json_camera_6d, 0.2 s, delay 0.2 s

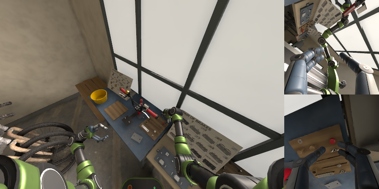R 226 258 947, -4 72 70, 52 61 -60, 31, tips 0 -24 146, 12 23 147, -12 24 147. L -255 269 658, 99 0 -13, 1 -100 5, 40, tips 0 29 146, 12 -28 147, -12 -28 146. Base. Camera 1703, 0 -72 -69
{"right": {"position": [0.226, 0.258, 0.947], "rotation": [0.855, -0.338, 0.393, 0.517, 0.610, -0.600], "gripper": 0.031, "thumb": [0.000, -0.024, 0.146], "index": [0.012, 0.023, 0.147], "middle": [-0.012, 0.024, 0.147]}, "left": {"position": [-0.255, 0.269, 0.658], "rotation": [0.127, 0.046, 0.991, 0.005, -0.999, 0.046], "gripper": 0.040, "thumb": [0.000, 0.029, 0.146], "index": [0.012, -0.028, 0.147], "middle": [-0.012, -0.028, 0.146]}, "base": [0.000, 0.000, 0.000]}

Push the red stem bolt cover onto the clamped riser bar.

{"right": {"position": [0.228, 0.259, 0.950], "rotation": [0.869, -0.342, 0.358, 0.495, 0.605, -0.623], "gripper": 0.031, "thumb": [0.000, -0.025, 0.146], "index": [0.012, 0.023, 0.147], "middle": [-0.012, 0.024, 0.147]}, "left": {"position": [-0.255, 0.269, 0.658], "rotation": [0.127, 0.045, 0.991, 0.005, -0.999, 0.045], "gripper": 0.040, "thumb": [0.000, 0.029, 0.146], "index": [0.012, -0.028, 0.146], "middle": [-0.012, -0.027, 0.146]}, "base": [0.000, 0.000, 0.000]}
